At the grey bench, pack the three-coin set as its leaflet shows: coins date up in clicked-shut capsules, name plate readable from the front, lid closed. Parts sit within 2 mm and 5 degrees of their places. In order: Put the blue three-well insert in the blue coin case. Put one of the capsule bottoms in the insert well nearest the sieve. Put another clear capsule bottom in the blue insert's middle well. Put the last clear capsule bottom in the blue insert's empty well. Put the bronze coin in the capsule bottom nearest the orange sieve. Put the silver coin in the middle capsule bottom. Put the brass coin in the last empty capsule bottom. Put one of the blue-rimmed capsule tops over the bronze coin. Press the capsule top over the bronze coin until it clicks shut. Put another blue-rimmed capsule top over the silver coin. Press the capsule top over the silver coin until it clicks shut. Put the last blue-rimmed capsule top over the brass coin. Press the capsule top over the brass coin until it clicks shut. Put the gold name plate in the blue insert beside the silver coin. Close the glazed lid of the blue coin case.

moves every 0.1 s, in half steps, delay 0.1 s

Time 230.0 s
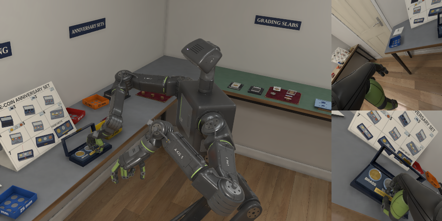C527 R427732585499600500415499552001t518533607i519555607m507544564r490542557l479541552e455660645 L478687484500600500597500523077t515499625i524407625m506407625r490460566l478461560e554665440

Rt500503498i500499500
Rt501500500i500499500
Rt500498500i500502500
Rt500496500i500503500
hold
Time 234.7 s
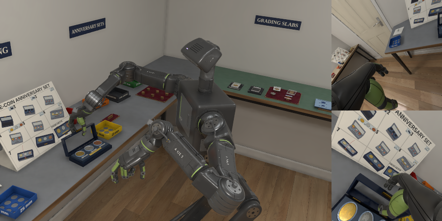C527 R404714599504600497415505552050t515515624i524580625m506579625r490540566l479539560e459650655 L478687484500600500597500523077t515499625i524407625m506407625r490460566l478461560e555665440

hold
hold
R512498494503500504500t500510500i500490500m500490500
R521498488505500509500t500505500i500498500m500498500r500500499l500500499
R528494484511500519500i500497500m500496500
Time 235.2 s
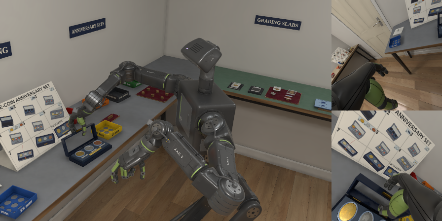C527 R405714598504600498415504552047t515516624i524578625m506578625r490540567l479539560e459650655 L478687484500600500597500523077t515499625i524407625m506407625r490460566l478461560e555665440

R532490484518500527500t500504500i500495500m500498500
R534490481520500532500i499500500m500499500l501500500
R536494480521500535500i500501500
R537498478521500535500t500502499i500499499m500498499e484488441
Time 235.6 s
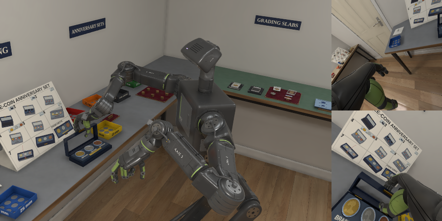C527 R410712596489599507415487551037t515521624i524573625m506574626r490540566l478539559e457649651 L478687484500600500597500523077t515499625i524407625m506407625r490460566l478461560e555665440

R538502476521500535500t500506498i500495499m500495498r500500498l500500498e484476423
R537504478520500532500t501510497i499492499m500493498r500500497l500500497e487476416
R539508479519502529500t501510498m500494499l501500497e490490415
R536510480513502520500t500508498i500495499m500495499r500500497l501501497e494498424
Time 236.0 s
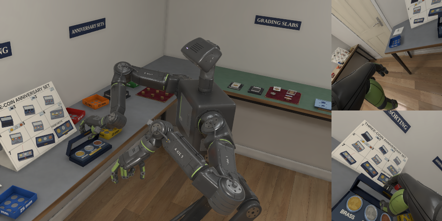C527 R417713591461589523423455546027t516528623i523570624m506570624r490540564l479539558e454646636 L478687484500600500597500523077t515499625i524407625m506407626r490460566l478461560e555664440

R533514483505500509500t500502500i500497500m500497500r500500497e499494442
R529520485t500505499i500496499m500496499l500500498e502490450
R526524488t500503500i500498500m500498500l500500499e502496459
R520526490t500502500i500499500m500499500r500500501e500510467
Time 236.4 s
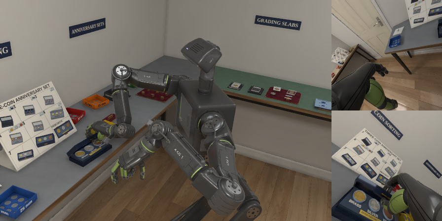C527 R424716587453584528428445543019t516532622i523567624m506567624r490540561l479540555e453644622 L478687484500600500597500523077t515499625i524407625m506407625r490460566l478461560e554665440

R517530493t500501499i500501500m500501500l500500501
R512532497t500499499i500503500m500503500
R507532499500500500500t500502499i500500499m500500499
R504526502t500501500i500501500m500501500
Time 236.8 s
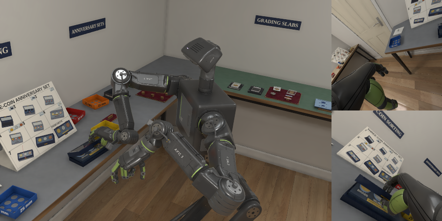C527 R428722584453584528428446544023t516530623i523568624m506568624r491540561l479540555e453648617 L478687484500600500597500523077t515499625i524407625m506407625r490460566l478461560e554664440

R500524504t500496500i500506500m500506500
R497522505t500491500i500512501m500511501r500500502l500500502
R495518506t500491500i500511501m500509501
R496514505t500488501i500509501m500507501r500500503
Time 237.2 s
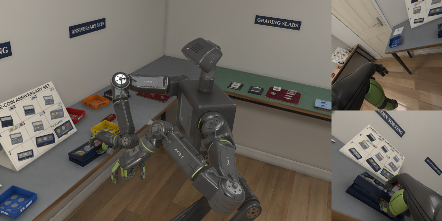C527 R428727584453584528428445543036t516524623i523574624m506574624r491540562l479540556e453652615 L478687484500600500597500523077t515499625i524407625m506407626r490460566l478461560e554665440

R499508502t500493501i500502501m500502501l500500502
R501506503t500493501i500499500r500500502
Rt500499501l500500502
Rt500501500
